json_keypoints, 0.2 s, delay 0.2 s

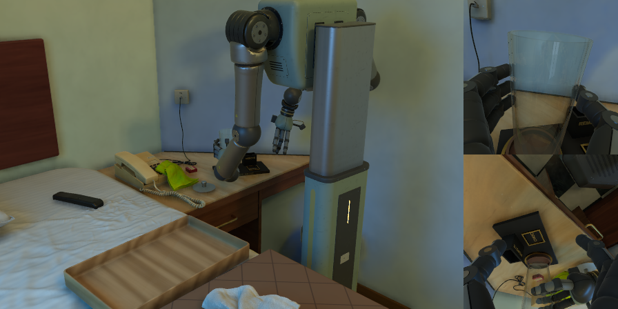R 384 -201 132, 16 22 -96, -79 61 0, 92, tips 0 -56 145, 23 102 129, 0 54 147, -23 101 131. L 529 -40 130, 79 -58 17, -59 -80 1, 75, tips 0 51 145, 23 -44 147, 0 -42 146, -23 -41 147. Base. Camera -1055 1197 809, 74 -59 -34, -62 -78 -1
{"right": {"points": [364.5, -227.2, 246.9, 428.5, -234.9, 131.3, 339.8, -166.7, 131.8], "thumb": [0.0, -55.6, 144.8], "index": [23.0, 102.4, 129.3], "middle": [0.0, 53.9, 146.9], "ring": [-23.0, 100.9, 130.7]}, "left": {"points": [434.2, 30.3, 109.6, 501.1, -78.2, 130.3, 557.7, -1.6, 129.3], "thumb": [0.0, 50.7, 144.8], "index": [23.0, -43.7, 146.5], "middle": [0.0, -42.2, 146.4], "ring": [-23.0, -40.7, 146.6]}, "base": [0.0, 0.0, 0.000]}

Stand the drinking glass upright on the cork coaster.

{"right": {"points": [364.4, -227.1, 247.1, 428.6, -235.2, 131.4, 339.5, -166.6, 131.8], "thumb": [0.0, -55.7, 144.7], "index": [23.0, 102.3, 129.4], "middle": [0.0, 54.3, 146.8], "ring": [-23.0, 102.6, 129.2]}, "left": {"points": [436.7, 32.6, 103.5, 508.1, -69.8, 124.2, 555.8, -5.3, 123.3], "thumb": [0.0, 35.6, 144.2], "index": [23.0, -35.3, 146.4], "middle": [0.0, -33.9, 145.5], "ring": [-23.0, -32.4, 145.7]}, "base": [0.1, -0.1, 0.000]}
